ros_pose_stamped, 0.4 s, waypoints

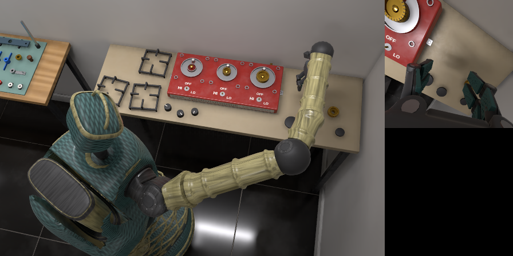R 858 -392 974, -1 0 -100, 67 -74 -1, 78. Base. Camera -60 -636 2482, 27 31 -91, 63 -77 -8
pose: {position: {x: 0.8576, y: -0.3924, z: 0.9745}, orientation: {x: -0.932, y: -0.362, z: 0.004, w: 0.002}}
gripper: {position: 0.0779}
base: {forward: 0.0000, left: 0.0000, turn_left: 0.000}

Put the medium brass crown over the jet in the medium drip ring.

pose: {position: {x: 0.8817, y: -0.5203, z: 0.9028}, orientation: {x: -0.932, y: -0.362, z: 0.002, w: -0.002}}
